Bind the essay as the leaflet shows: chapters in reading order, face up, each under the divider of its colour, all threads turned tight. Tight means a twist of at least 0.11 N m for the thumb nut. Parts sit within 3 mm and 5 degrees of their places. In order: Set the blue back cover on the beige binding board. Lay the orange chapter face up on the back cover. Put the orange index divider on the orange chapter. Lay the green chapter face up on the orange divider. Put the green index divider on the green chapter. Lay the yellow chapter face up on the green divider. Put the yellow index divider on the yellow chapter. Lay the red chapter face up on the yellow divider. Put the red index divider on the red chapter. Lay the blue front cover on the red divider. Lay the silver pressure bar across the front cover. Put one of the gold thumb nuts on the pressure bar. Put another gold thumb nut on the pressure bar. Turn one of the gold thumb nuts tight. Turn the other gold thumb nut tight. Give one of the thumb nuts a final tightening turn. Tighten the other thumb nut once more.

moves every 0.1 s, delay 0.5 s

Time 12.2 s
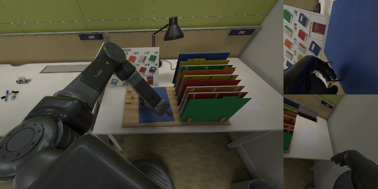C550 R647529243500600500553500585096t515488623i521606624m504606625r487607622l472604602e611521160 L494643345439579508488500401014t515467624i523439626m506438626r490460566l479461560e466554342 E532548

L497500475e511507497
L497500476m500501500
L497499476
L497499476
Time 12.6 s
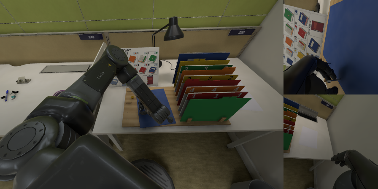C550 R647529243500600500553500585096t515488623i521606624m504606625r487607622l472604602e611521160 L493643336439579508488500401015t515468624i524438625m506438626r490460566l479461560e469556342 E532548

L497499478t500501500i501500500
L497495483e510501497
L498491489m500500499e511491498
L500484496499501500500m500499499e510479499
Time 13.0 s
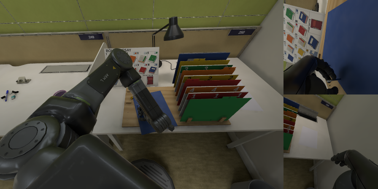C550 R647529243500600500553500585096t515488623i521606624m504606625r487607622l472604602e611521160 L492643325439579508488500401015t515468624i524438625m506438625r490460566l479461560e473560341 E532548

L501479500497504500500i499500500e505471501
L504480503493509498500m500499500e495468503
L506484505488515497500m500499501
L508488507484522496500e467474508
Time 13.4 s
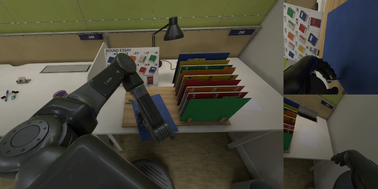C550 R647529243500600500553500585096t515488623i521606624m504606625r487607622l472604602e611521160 L492642317439579508487500401016t515469624i525438625m506438625r490460566l479461560e477560339 E532548

L510493508481527495500e452481510
L511495509479529495500e441492508
L511496509479529495500e437498505
L512496509480530494500
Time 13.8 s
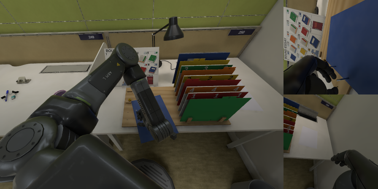C550 R647529243500600500553500585096t515488623i521606624m504606625r487607622l472604602e611521160 L493634317442581508474491404016t515469624i524438625m506437625r490460566l479461560e475548341 E532548

L515497507480530495500
L521500501482530499500
L529504493485531502500
L538508485489533505500
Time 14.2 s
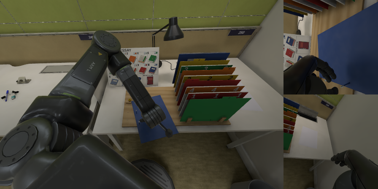C550 R647529243500600500553500585096t515488623i521606624m504606625r487607622l472604602e611521160 L499632320450586505438468428016t515469624i524438625m506437625r490460566l479461560e453543343 E532548

L544510478492534507500e559501499
L545512475494534508500e567506493
L542512474495533509500e565510488
L532512473498531511500e562513483
